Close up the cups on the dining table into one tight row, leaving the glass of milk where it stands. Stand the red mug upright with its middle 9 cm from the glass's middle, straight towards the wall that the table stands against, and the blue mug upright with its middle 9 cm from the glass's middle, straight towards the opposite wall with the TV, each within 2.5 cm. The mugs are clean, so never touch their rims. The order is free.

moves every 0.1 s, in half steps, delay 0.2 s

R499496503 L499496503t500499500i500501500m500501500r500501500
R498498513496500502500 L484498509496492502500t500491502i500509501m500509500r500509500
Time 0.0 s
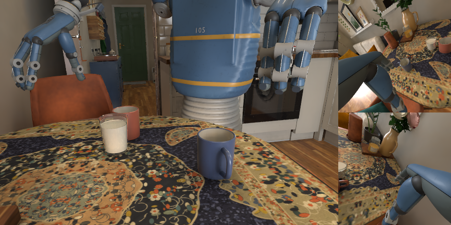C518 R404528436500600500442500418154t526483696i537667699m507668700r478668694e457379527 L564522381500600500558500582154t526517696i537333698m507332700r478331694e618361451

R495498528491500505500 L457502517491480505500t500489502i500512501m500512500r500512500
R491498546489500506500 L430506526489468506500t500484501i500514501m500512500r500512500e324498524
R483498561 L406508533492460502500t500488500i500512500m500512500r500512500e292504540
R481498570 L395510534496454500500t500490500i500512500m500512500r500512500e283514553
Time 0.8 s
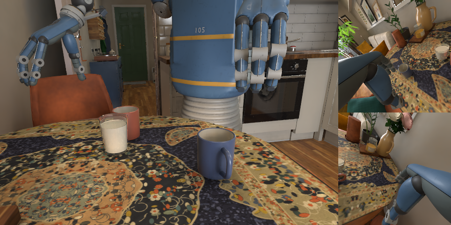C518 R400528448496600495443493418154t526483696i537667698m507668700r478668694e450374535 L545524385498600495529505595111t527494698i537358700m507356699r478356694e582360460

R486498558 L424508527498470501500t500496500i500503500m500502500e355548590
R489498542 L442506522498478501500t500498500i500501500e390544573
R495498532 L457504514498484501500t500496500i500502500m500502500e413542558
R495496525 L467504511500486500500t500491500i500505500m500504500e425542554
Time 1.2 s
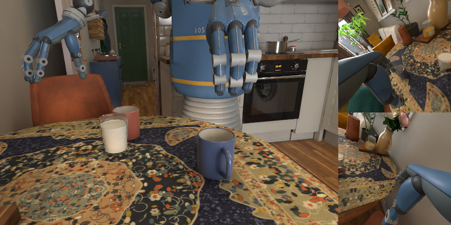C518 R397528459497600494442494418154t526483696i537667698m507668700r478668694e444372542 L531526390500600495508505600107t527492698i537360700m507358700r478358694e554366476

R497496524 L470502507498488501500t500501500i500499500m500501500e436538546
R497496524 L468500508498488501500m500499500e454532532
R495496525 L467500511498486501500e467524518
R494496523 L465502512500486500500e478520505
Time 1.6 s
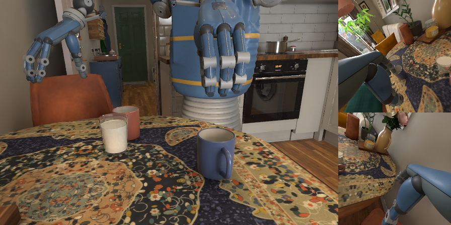C518 R396529463497600495442494418154t526483696i537667698m507668700r478668694e442371546 L525527391500600495500505600100t527487698i537362700m507361700r478358694e542371486

R494496523 L465504512500484500500e484518495
R497496524 L464506513501484502500e491516487
R497496524 L466506514501482502500e501512472
R495496525 L466506516501482502500e515506456
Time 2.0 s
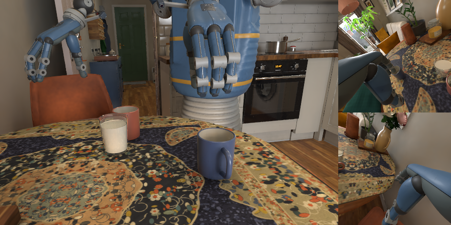C518 R395528466497600495442494418154t526483696i537667698m507668700r478668694e440370548 L520528393501600494492506600106t527491698i537360700m507359700r478358694e538373489

R494496531 L452506517500476500500e527508428
R493498538 L430510522501468502500e534520402
R492498543 L410512528503460501500e530538386
R491498541 L399514532503454501500e516560382
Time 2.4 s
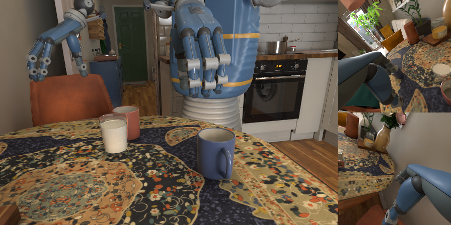C518 R393528471497600495442494418154t526483696i537667698m507668700r478668694e438369551 L512529395501600493480507598106t527491698i537360700m507359700r478358694e539373486

R492496532 L394514535504452503500e501580388
L393514533504452503500e490596397
L394514530503452505500e477612408
L395514529502452504500e465624426
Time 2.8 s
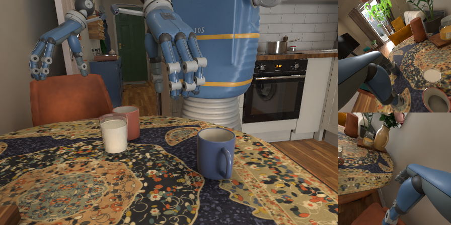C518 R392529477497600495442494418154t526483696i537667698m507668700r478668694e435369557 L496531400504600494456507589106t527491698i537360700m507359700r478358694e541380472

L395514529502452504500e453636443
L395514529500454504500e448646455
L403514527501456506500e451646468
L417512522500462504500e451640485
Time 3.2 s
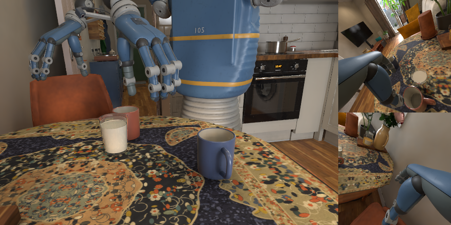C518 R392529477497600495442494418154t526483696i537667698m507668700r478668694e434368557 L481533404506600495436507576106t527491698i537360700m507359700r478358694e536397461

L442508515500472504500
hold
L489500501498494505500
L500498500
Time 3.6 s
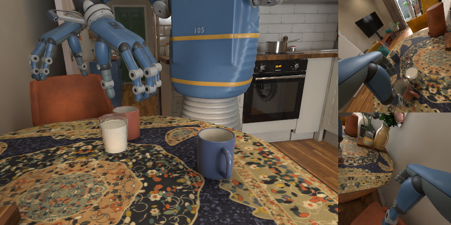C518 R392529478497600495442495418154t526483696i537667698m507668700r478668694e435368557 L466536409507600498419507559106t527491698i537360700m507359700r478358694e528417458

hold
hold
hold
hold
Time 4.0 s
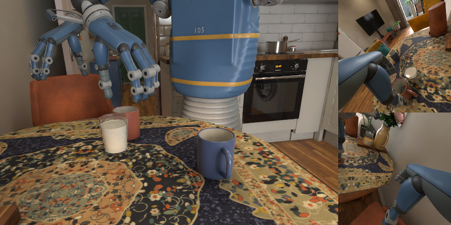C518 R392528478497600495442495418154t526483696i537667698m507668700r478668694e435368557 L465536409505600497418506558106t527491698i537360700m507359700r478358694e528419458

hold
R505492502 L506494499
hold
hold
L505496502
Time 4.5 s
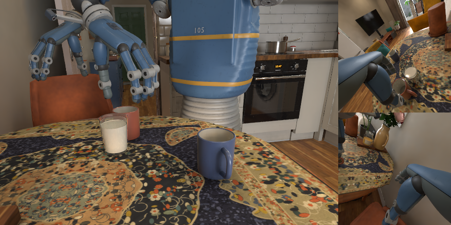C518 R392529478497600495442495418154t526483696i537667698m507668700r478668694e435368557 L465536409505600497419506558106t527491698i537360700m507359700r478358694e528418458

hold
hold
L503502501
L504528503
L505560504e493572483
